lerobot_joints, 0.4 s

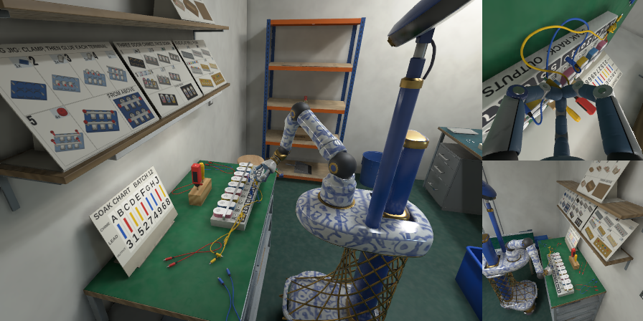R joints 48 56 -9 100 69 72 -157, 464 -224 96, 55 63 -54, 34 42 84, 1, tips 0 -9 131, 8 2 134, -8 2 134. Torso joints 589. Base. Camera 251 1033 837, 21 -88 -43, -97 -23 0
{"j1.pos": 48.0, "j2.pos": 55.7, "j3.pos": -9.4, "j4.pos": 100.1, "j5.pos": 68.9, "j6.pos": 71.7, "j7.pos": -157.3, "grip.pos": 1, "thumb_x.pos": 0.0, "thumb_y.pos": -9.0, "thumb_z.pos": 130.7, "index_x.pos": 7.7, "index_y.pos": 1.6, "index_z.pos": 134.3, "middle_x.pos": -8.2, "middle_y.pos": 1.5, "middle_z.pos": 134.2, "t1.pos": 589.2, "forward.pos": 0.0, "left.pos": 0.0, "turn_left.pos": 0.0}

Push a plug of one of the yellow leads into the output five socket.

{"j1.pos": 48.4, "j2.pos": 57.7, "j3.pos": -8.0, "j4.pos": 98.8, "j5.pos": 70.4, "j6.pos": 72.2, "j7.pos": -157.2, "grip.pos": 0, "thumb_x.pos": 0.0, "thumb_y.pos": -5.9, "thumb_z.pos": 129.0, "index_x.pos": -4.8, "index_y.pos": -2.5, "index_z.pos": 125.6, "middle_x.pos": 4.3, "middle_y.pos": -2.0, "middle_z.pos": 125.6, "t1.pos": 589.2, "forward.pos": 0.0, "left.pos": 0.0, "turn_left.pos": 0.0}
